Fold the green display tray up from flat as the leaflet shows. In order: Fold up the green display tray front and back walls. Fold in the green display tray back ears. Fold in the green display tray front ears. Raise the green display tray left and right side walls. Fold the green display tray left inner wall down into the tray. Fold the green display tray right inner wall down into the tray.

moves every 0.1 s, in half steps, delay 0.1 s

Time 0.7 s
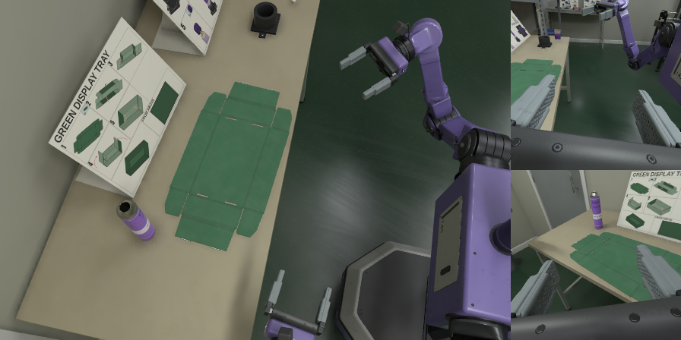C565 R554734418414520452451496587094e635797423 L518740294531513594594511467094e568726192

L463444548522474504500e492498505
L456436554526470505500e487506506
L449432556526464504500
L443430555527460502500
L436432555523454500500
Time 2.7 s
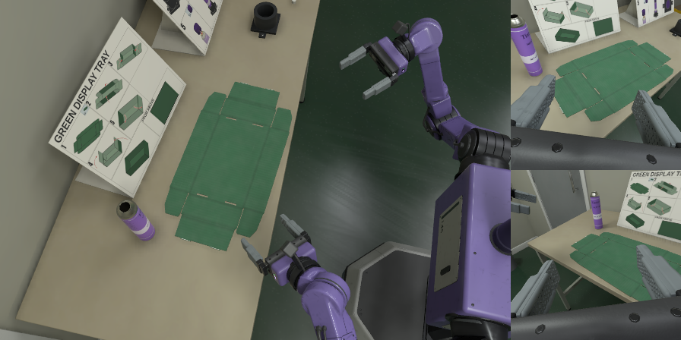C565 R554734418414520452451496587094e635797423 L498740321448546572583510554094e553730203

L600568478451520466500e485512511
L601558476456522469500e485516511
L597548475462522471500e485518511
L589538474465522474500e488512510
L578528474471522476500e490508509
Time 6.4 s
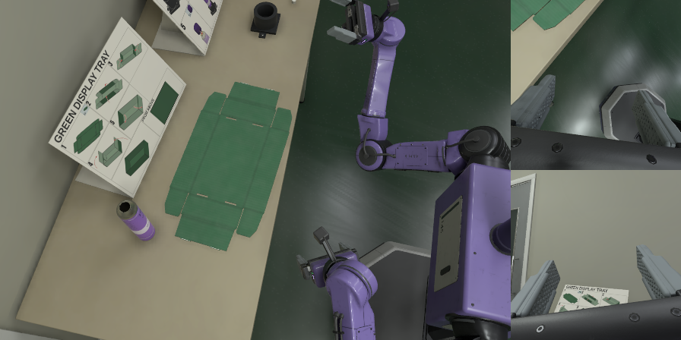C565 R530716457416447489498483598094e573784388 L530756312486586548596500528094e548735206

R351618561489516455500e445402481
R388608565483510453500e456398503
R417602567475506452500e465392514
R435594559468500454500e474390524
R445586539465494457500e481386527
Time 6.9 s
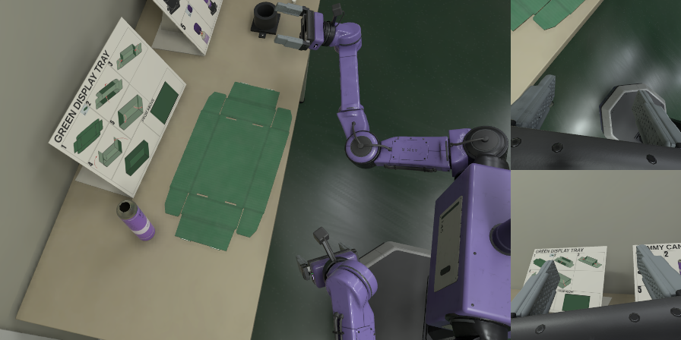C565 R505737469405469500502491600094e565768387 L530757312486586548596500528094e548735206

R446572514464484461500e491384535
R441552480465474463500e499380532 Le500498500
R434526447470464467500e508378531
R432496414474456473500e515374527
R432464387477448481500e526372527
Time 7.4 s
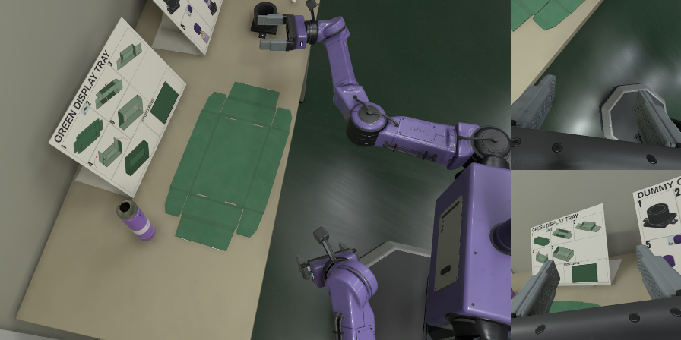C565 R491750470401495489488518598094e563740395 L530757312486586548596500528094e548736206

R434432368476444489500e534378528
R442414371470448499500e542392531
R450416394454462508500e540416530
R453436431433480513500e537444533
R454466470409498515500e528470534
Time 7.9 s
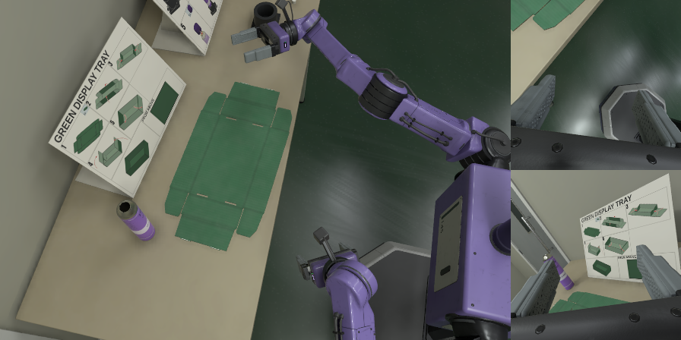C565 R478737446409490459458539582094e571719400 L530756311486586548596500528094e548735206

R452496501387510511500e521488534
R452522520371516507500e517502534
R452540525360516503500e516506532
R454550519354512501500e518506532
R455554506351508499500e517504530
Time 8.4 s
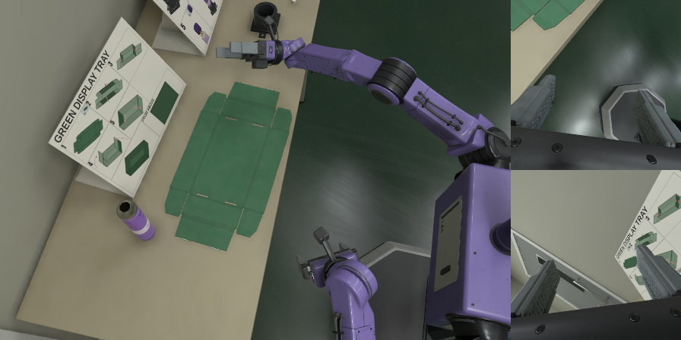C565 R469737446410459487457584532094e574719407 L530757312486586548596500528094e548736206

R456552492351500499500e517502528
R455546472351494499500e517500528
R455536455352488502500e519500529
R454522434356482503500e521500529
R458502420359476507500e522498527
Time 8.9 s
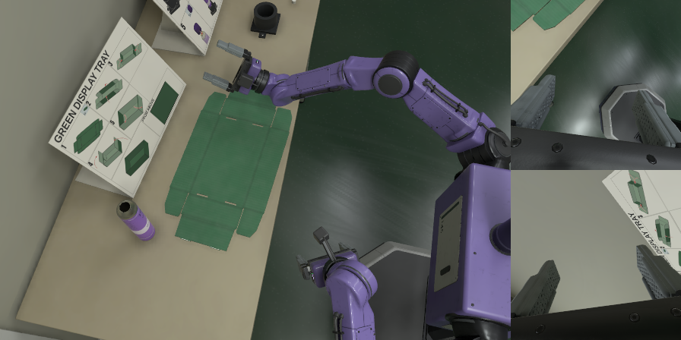C565 R459745443410465527456570444094e578719413 L530757312486586548596500528094e548735206

R463482411360474509500e524496528
R472466415356474512500e525494529
R484458434358482513500e527494530
R498464465365492511500e527496530
R508482496379502508500
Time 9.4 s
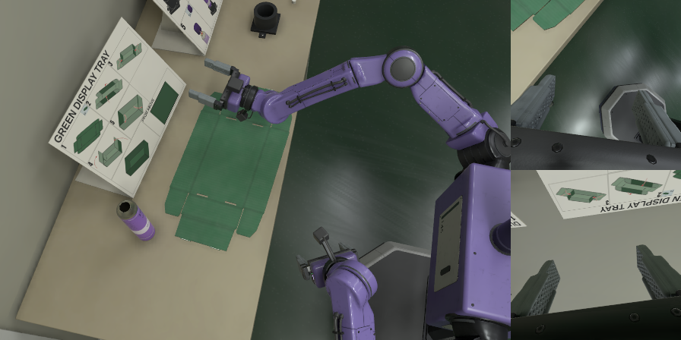C565 R453741427407490536466484408094e583718418 L530757311486586548596500528094e548735206

R516502521393510505500
R521520534408516502500
R526532540418520497500
R529540537425522495500
R530542535430522493500
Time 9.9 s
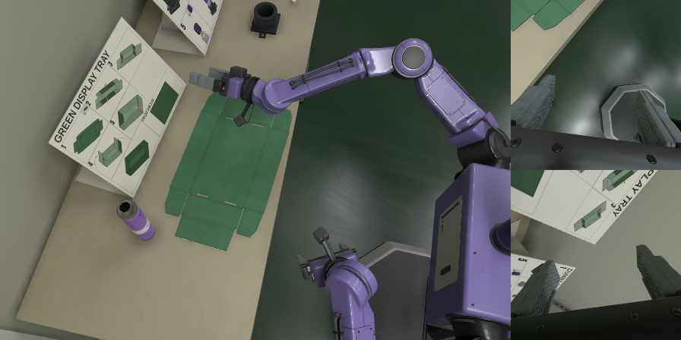C565 R456743432411515543461427444094e587719423 L530757312486586548596500528094e548735206

R530544528434522492500
R528544521440520490500
R527542514443518491500
R527540508448516491500
R524534505453516493500e510500508
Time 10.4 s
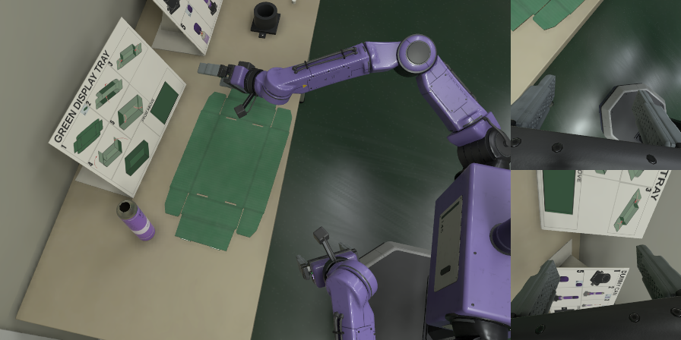C565 R462751436418537543452414483094e589719425 L530757312486586548596500528094e548735206

R522530500458514493500e509498505
R520526497462512494500e507498505
R517522496466510494500e507500505
R515518495470508495500e507500505
R512514496475506497500
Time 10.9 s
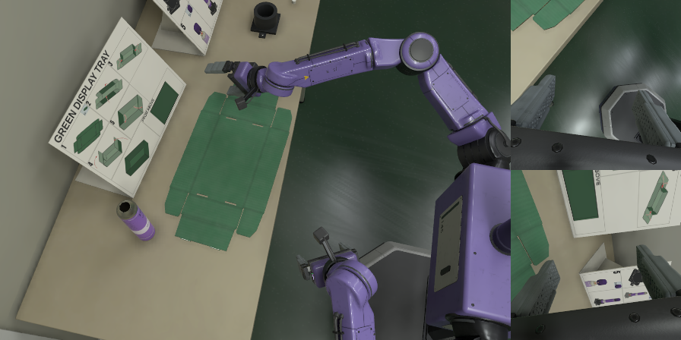C565 R466757436424554537448416516094e591720426 L530757311486586548596500528094e548735206

R510510495480504497500
R508508495485504499500
R504506495490502498500
hold
hold
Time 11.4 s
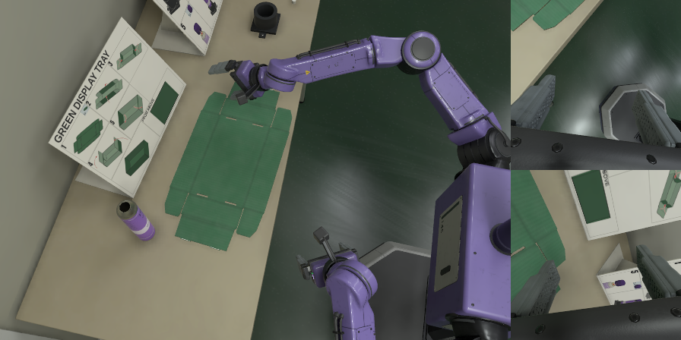C565 R468759435426559532448419528094e592720427 L530757312486586548596500528094e548735206

hold
R503500497496502499500
R522498476481502489500
R540498451462502477500
R556496431447502470500
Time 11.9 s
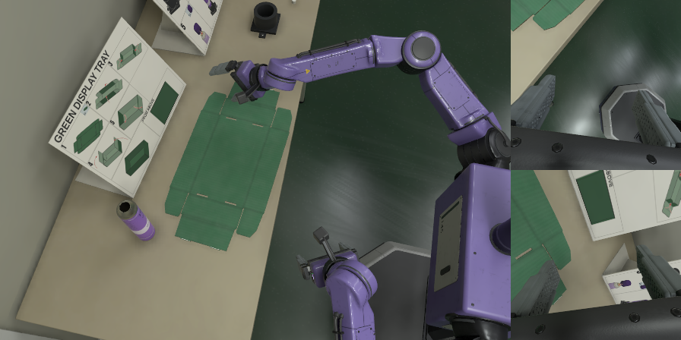C565 R470759433429565527445425535094e593719428 L530757312486587548596500528094e548735206

R563496419441502465500
R566494416439502464500
R565492413437502463500
R567492412437502463500
R567490412435502463500
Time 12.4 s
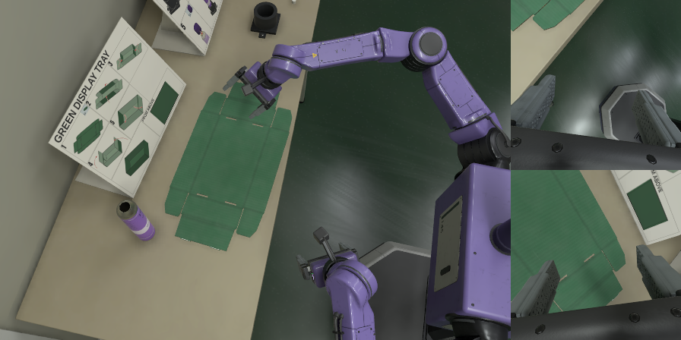C565 R483758416447585496432460561094e595718429 L530757312486586548596500528094e548735206

R567488414435500463500
R563488419439500464500
R546490440457500473500
hold
hold
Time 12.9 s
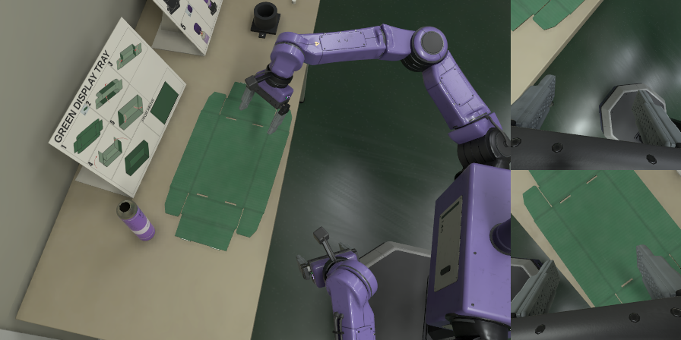C565 R494756402464587466428498569094e596720430 L530757312486586548596500528094e548735206

hold
R503500499498500499500
hold
hold
hold
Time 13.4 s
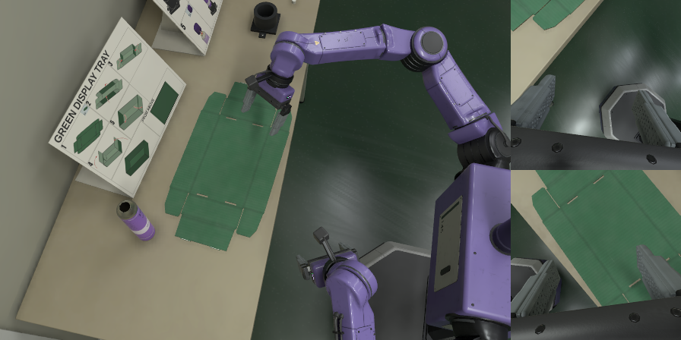C565 R494756402465587464428500569094e596720430 L530757312486586548596500528094e548735206

B503500500
B513500500
B528500500
B541500500
B552500500
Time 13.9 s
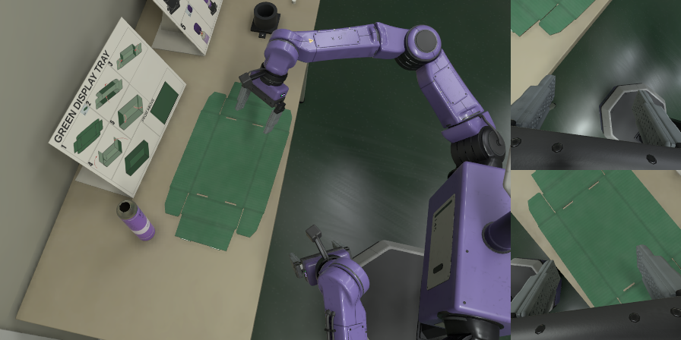C565 R485756404465587464428500570094e586720432 L520756314486586548596500528094e538735208

B559500500
R498500499 B562500500
B560500500
B555500500
B547500500
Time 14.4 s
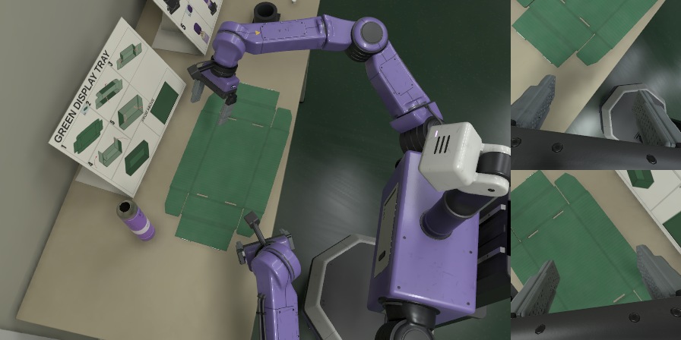C565 R457756411465587464428500569094e562720438 L492757321486587548596500528094e514735214

B535500500
B521500499
hold
hold
hold
